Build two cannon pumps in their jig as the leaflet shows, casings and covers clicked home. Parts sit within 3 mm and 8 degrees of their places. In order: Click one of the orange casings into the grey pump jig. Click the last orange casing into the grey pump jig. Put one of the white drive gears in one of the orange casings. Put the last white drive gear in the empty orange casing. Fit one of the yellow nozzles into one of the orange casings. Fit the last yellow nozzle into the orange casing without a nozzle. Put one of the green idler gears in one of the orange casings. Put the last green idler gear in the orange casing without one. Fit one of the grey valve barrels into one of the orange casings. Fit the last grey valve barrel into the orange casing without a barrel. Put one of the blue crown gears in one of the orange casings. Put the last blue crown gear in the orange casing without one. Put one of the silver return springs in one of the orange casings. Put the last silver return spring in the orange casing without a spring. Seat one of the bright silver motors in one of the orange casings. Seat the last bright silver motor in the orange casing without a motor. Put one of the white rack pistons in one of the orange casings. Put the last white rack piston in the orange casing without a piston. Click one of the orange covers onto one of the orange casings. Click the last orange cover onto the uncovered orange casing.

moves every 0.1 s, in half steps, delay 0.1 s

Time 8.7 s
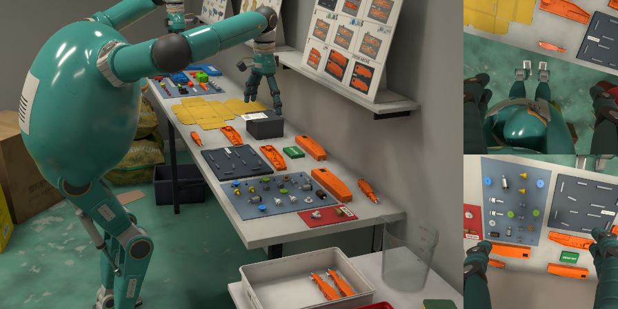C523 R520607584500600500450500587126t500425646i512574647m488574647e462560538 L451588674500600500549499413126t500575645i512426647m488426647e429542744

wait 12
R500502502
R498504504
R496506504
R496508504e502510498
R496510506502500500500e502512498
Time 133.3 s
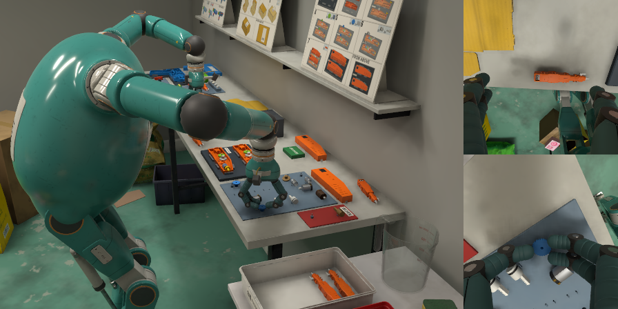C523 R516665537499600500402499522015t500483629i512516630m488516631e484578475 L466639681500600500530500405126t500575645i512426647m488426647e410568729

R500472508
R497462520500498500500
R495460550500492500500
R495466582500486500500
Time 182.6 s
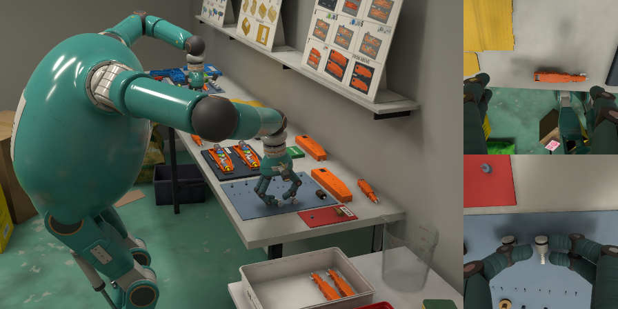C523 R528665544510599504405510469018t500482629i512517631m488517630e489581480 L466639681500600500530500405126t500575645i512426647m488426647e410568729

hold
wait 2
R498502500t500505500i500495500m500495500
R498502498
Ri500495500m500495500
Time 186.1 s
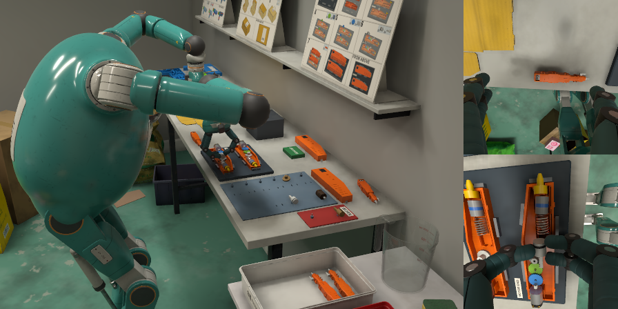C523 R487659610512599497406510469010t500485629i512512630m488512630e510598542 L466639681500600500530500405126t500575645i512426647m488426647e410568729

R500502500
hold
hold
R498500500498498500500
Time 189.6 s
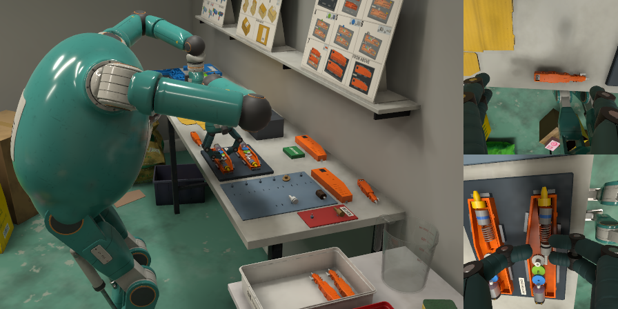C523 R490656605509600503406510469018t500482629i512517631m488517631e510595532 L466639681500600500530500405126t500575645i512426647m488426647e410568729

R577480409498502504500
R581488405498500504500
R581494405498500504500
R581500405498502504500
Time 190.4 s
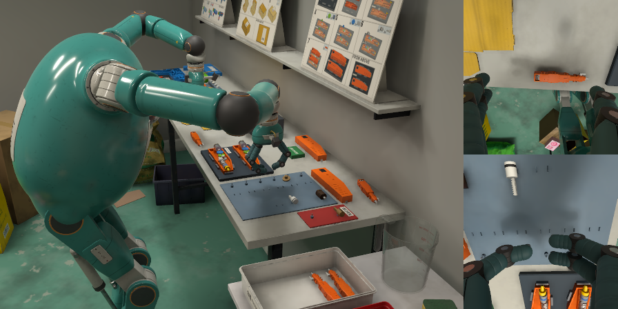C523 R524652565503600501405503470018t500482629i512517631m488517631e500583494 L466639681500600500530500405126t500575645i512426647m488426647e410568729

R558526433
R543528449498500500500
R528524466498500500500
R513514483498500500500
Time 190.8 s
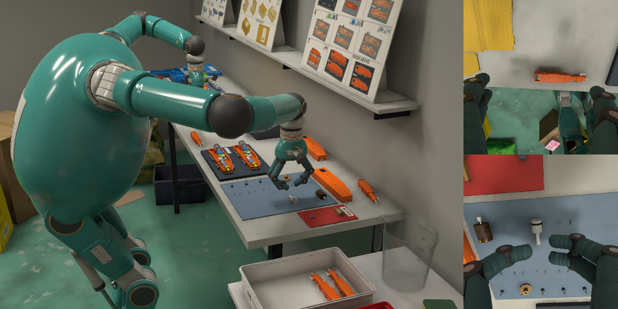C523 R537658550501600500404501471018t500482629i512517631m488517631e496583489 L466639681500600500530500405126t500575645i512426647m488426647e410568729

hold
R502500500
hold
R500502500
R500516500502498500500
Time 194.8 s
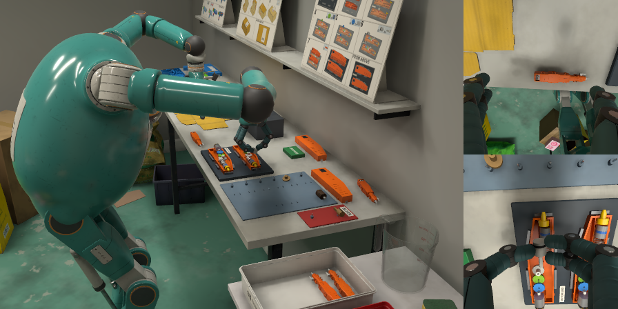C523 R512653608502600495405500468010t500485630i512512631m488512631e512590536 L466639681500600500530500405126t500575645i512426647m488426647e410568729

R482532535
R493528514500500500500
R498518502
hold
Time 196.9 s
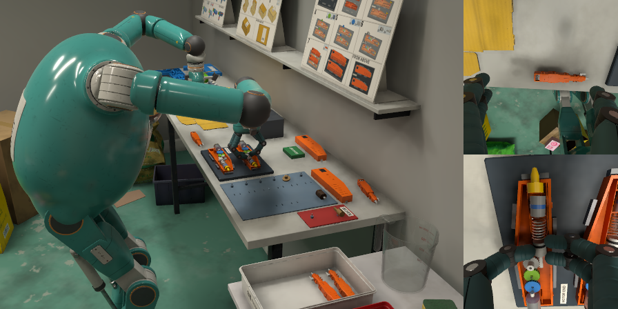C523 R508662616500600499405500469010t500485630i512512631m488512631e510596542 L466639681500600500530500405126t500575645i512426647m488426647e410568729

Rt500501500i500499500m500499500
R500498500t500499500i500501500m500501500
Rt500498500i500502500m500502500
R500490500t500496500i500504500m500504500
R502482498t500492500i500508500m500509500
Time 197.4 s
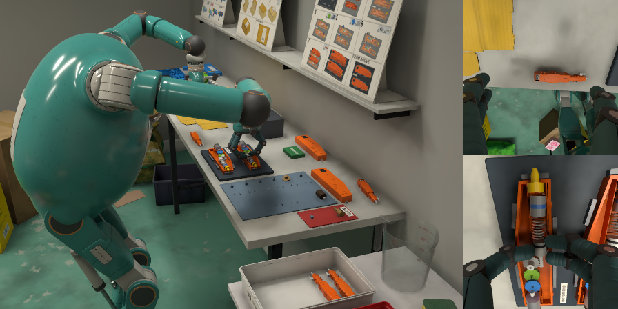C523 R508662616500600499405500469011t500484630i512513631m488513631e510596542 L466639681500600500530500405126t500575645i512426647m488426647e410568729

R517472487498500498500t500486501i500516500m500516500
R536468472498500496500t500484503i500518503m500518503
R561466454496500492500t500488503i500514503
R583472439493500490500
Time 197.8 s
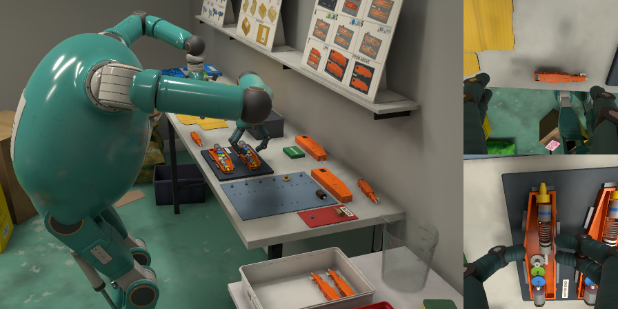C523 R512657613502600498405501469039t500471631i512527632m488527632e511593539 L466639681500600500530500405126t500575645i512426647m488426647e410568729

R596480432493502488500
R602490430493502486500
R604496430493502484500
R604502430493502484500e498482468
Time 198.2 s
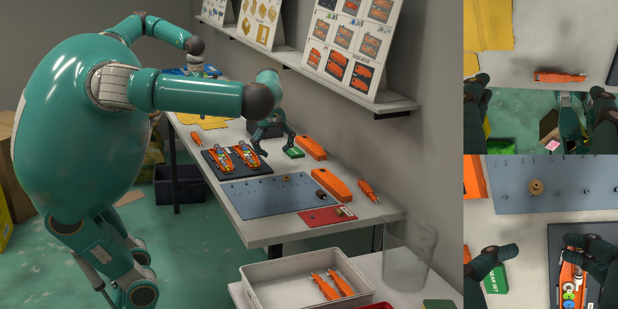C523 R532652599510599494405508469052t500464633i512534634m488534634e512588530 L466639681500600500530500405126t500575645i512426647m488426647e410568729

R604506428491502484500
R602508430491502482500
R591512437493502484500
R577512445495502486500
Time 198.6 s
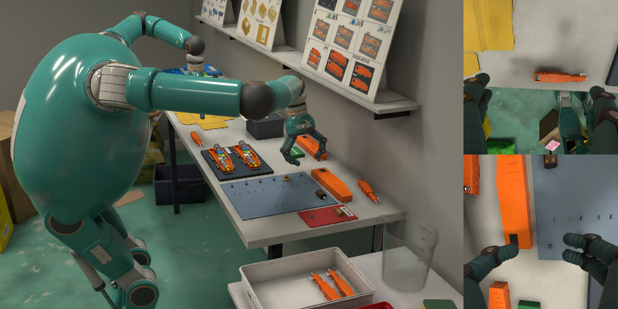C523 R555653584522597487406517470052t500465633i512534634m488534634e511585524 L466639681500600500530500405126t500575645i512426647m488426647e410568729

R560510457495502488500
R542508468497500490500
R521504483498500494500
hold
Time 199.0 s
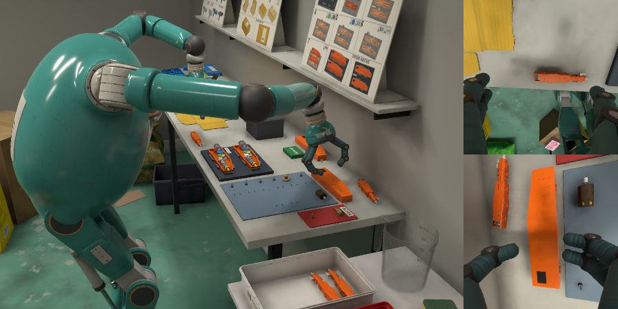C523 R569656574529594484408524470052t500465633i512534634m488534634e511586522 L466639681500600500530500405126t500575645i512426647m488426647e410568729

R500498502
hold
hold
hold
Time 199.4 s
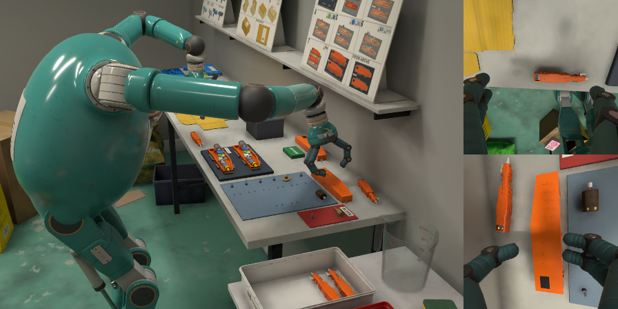C523 R570656573530594484408524470052t500465633i512534634m488534634e511586522 L466639681500600500530500405126t500575645i512426647m488426647e410568729

R500510500500498502500
R500520500498496504500
R500524502498498506500
R500522502498500508500
R500514502498500506500
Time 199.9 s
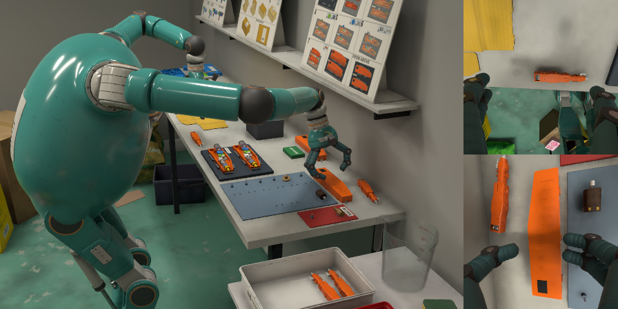C523 R570659573528595483408522468052t500465633i512534634m488534634e511588523 L466639681500600500530500405126t500575645i512426647m488426647e410568729

hold
hold
hold
R500516500496500508500
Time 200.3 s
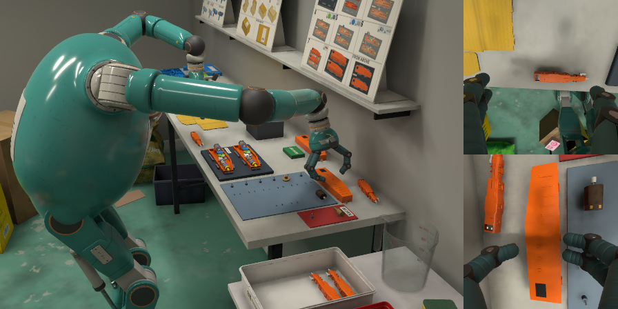C523 R570661574525595483407519468052t500465633i512534634m488534634e511589525 L466639681500600500530500405126t500575645i512426647m488426647e410568729

R502530500493498518500
R504532500493498524500
R504524502493500524500
R500514502
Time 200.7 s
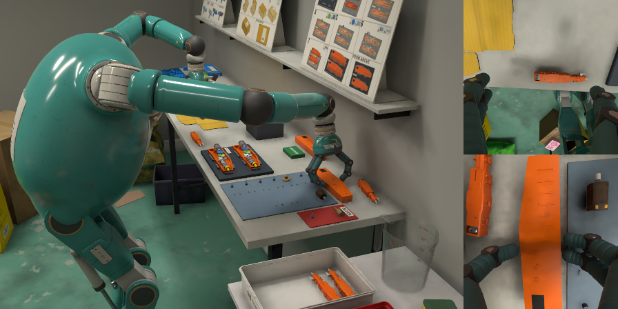C523 R570666573512597479406504467052t500465633i512534634m488534634e511592532 L466639681500600500530500405126t500575645i512426647m488426647e410568729

R498508500498500504500
Rm500502501
R500504500m500503502
Rt500504497i500496497m500498499
Rt500505496i500495496m500497498
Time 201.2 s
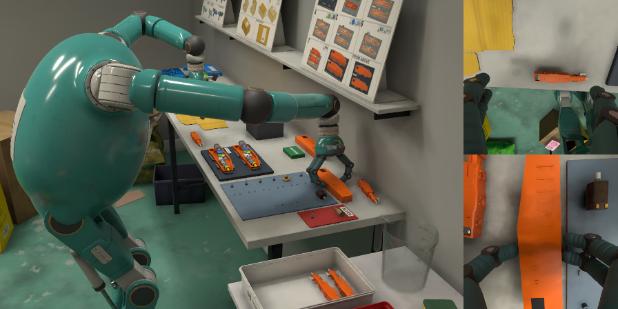C523 R570667573507597477406499467051t500465633i512534634m488532633e511593538 L466639681500600500530500405126t500575645i512426647m488426647e410568729

hold
R502502500t500498501i500496499m500502500
Rt500502501i500497499m500496499
Rt500512498i500490497m500489497
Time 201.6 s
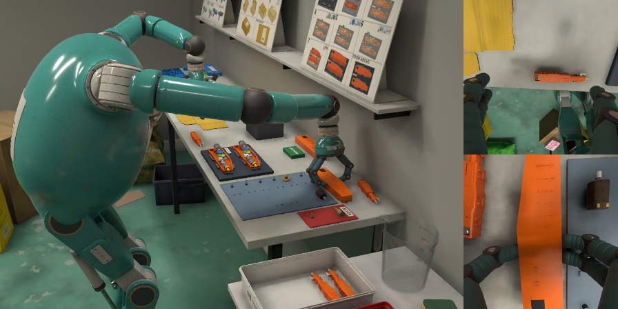C523 R570668574508597477406500467046t500467630i512530631m488531631e511593538 L466639681500600500530500405126t500575645i512426647m488426647e410568729

Rt500521492i500485494m500483493
Rt500521491i500484494m500483493
Rt500521489i500481493m500480492
Rt500522488
Rm500481493
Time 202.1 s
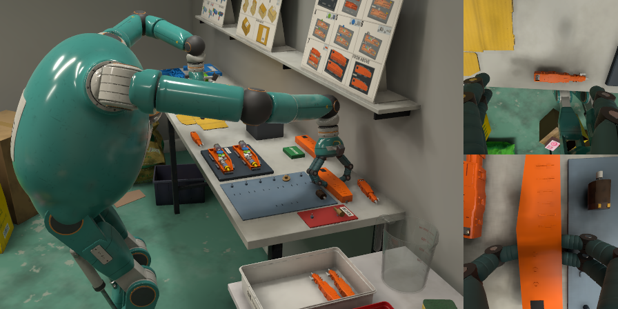C523 R570668573508597477406500467041t500469631i512528630m488528630e511593538 L466639681500600500530500405126t500575645i512426647m488426647e410568729

R500492500502500492500
R496482500505500484500
R482472507505498482500
R465464520505496482500e499472454
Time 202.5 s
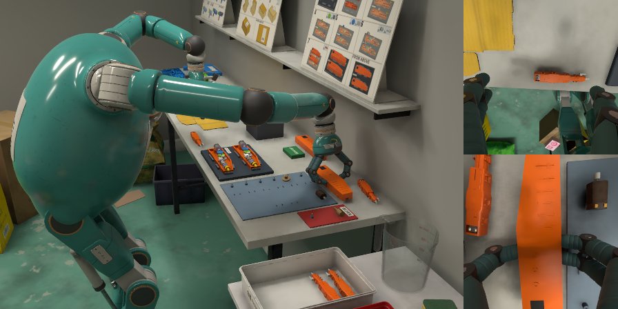C523 R569665574516597479406508467041t500469630i512528630m488528630e511592533 L466639681500600500530500405126t500575645i512426647m488426647e410568729

R446456539503494486500e500468470
R433450552502494494500
R419456563502496504500
R416460569503500510500
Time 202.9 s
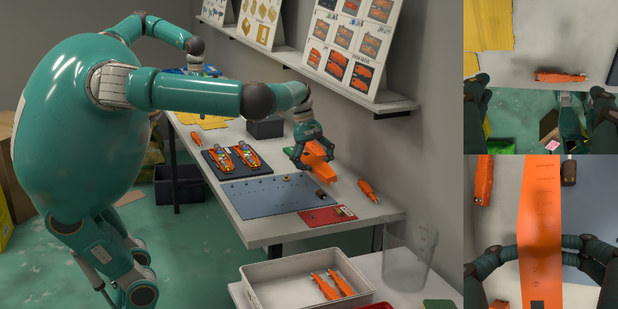C523 R557655583524595482408517464041t500469630i512528630m488528630e511586526 L466639681500600500530500405126t500575645i512426647m488426647e410568729

R410472575501500512500
R408484575501500514500
R408492577501502512500
R410496577501502512500e500502564
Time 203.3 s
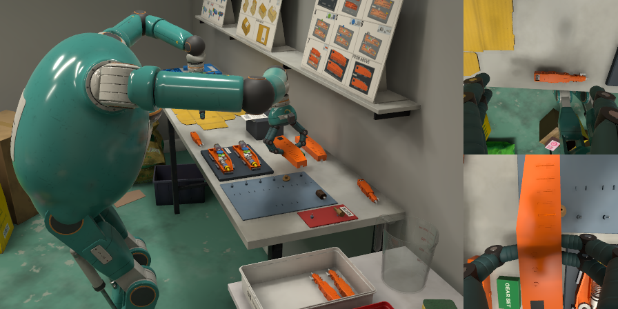C523 R537650599516597484407509464041t500469630i512528630m488528630e512585534 L466639681500600500530500405126t500575645i512426647m488426647e410568729

R410502575499502510500
R412508573498504508500
R422514567496504508500
R437518554494504506500
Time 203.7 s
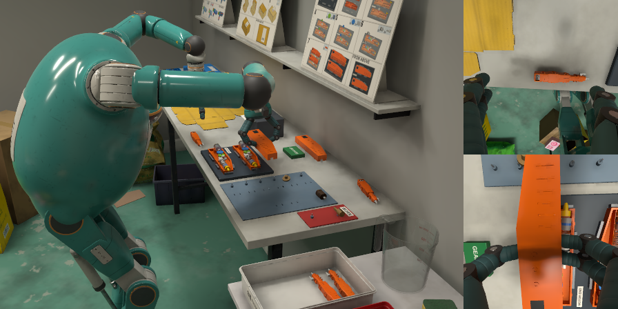C523 R517651615509598482406503466041t500469630i512528630m488528630e511587549 L466639681500600500530500405126t500575645i512426647m488426647e410568729

R454518541494502502500
R468514530494502500500
R483508515
hold
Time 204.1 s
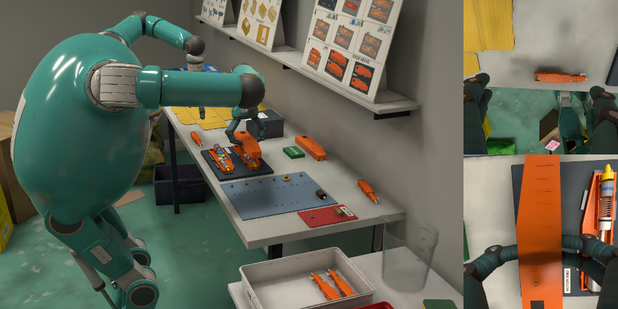C523 R508654623507597477405499468041t500469630i512528630m488528630e508590561 L466639681500600500530500405126t500575645i512426647m488426647e410568729

R500500500
hold
R500502500
R500508500
R500514500
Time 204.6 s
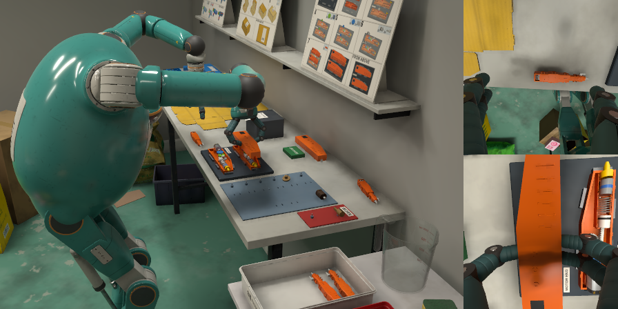C523 R508654623507597478405499468041t500469630i512528630m488528630e508590562 L466639681500600500530500405126t500575645i512426647m488426647e410568729

R500518500
R500520500500502498500
R500522500
R502522500500500500500t500522487i500482494m500481494
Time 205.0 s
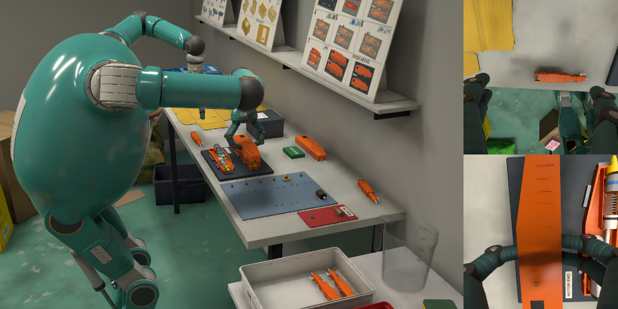C523 R508658623507597477405500468041t500469630i512528630m488528630e507592562 L466639681500600500530500405126t500575645i512426647m488426647e410568729

R502520500
R500516500
R500518500
R500522500
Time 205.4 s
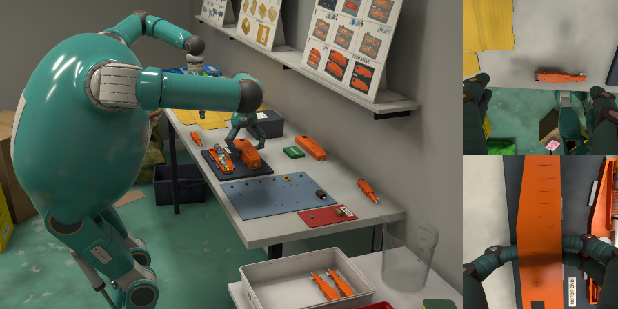C523 R508661623507597477405500468041t500470630i512528630m488528630e507594562 L466639681500600500530500405126t500575645i512426647m488426647e410568729

R500526500t500521490i500481493m500480493
R500526500
hold
hold
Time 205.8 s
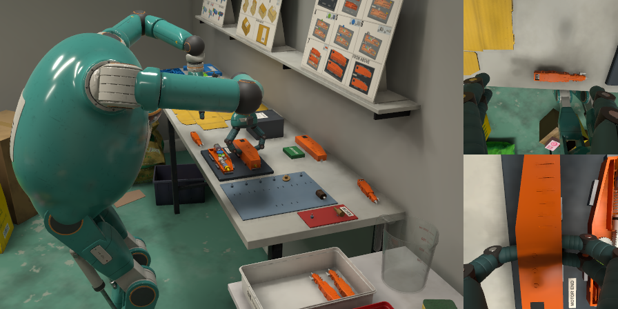C523 R508662623507597478405500468041t500469629i512528629m488528629e507595562 L466639680500600500530500405126t500575645i512426647m488426647e410568729

R502516500
R500506500
R502500500
R502494502
R502492502
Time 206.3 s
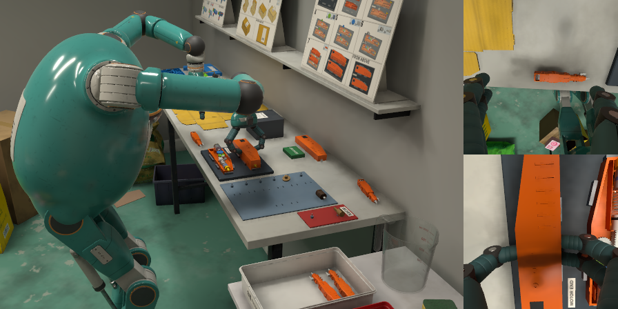C523 R508662623507597478405500468041t500469629i512527629m488527629e507594562 L466639681500600500530500405126t500575645i512426647m488426647e410568729

hold
hold
Rt500517493i500486495m500485495
Rt500506498i500495499m500495499
Rt500499500i500501500m500501500
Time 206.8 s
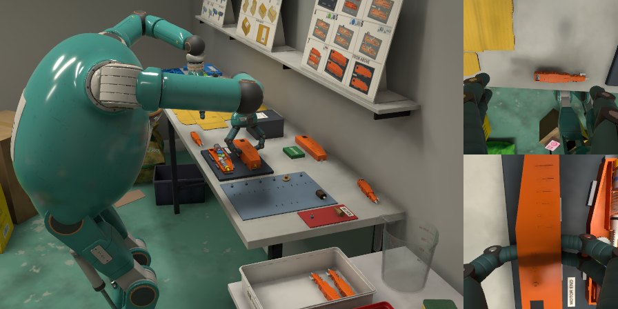C523 R508661623507597477405499468042t500469630i512528630m488527630e507594562 L466639681500600500530500405126t500575645i512426647m488426647e410568729

R502496500t500498500i500502500m500502500
Rt500499499
R500492500
R502484500500502500500t500502500i500498499m500498499
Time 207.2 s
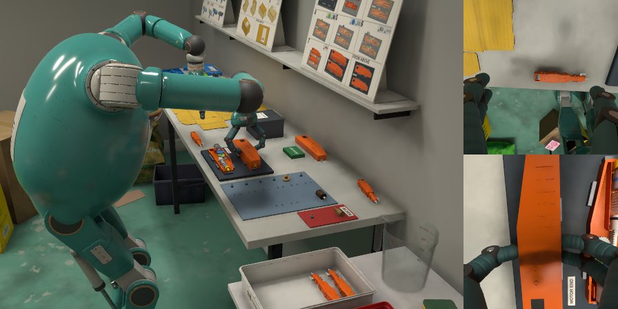C523 R508661623507597477405500468047t500466630i512530631m488530631e507594562 L466639681500600500530500405126t500575645i512426647m488426647e410568729

R508468502504510496500t500504500i500496499m500496499
R518456505510524491500t500506499i500495499m500494498
R545452509517548483500m500495498e509470485
R567458516525568475500t500499500i500503501m500502500
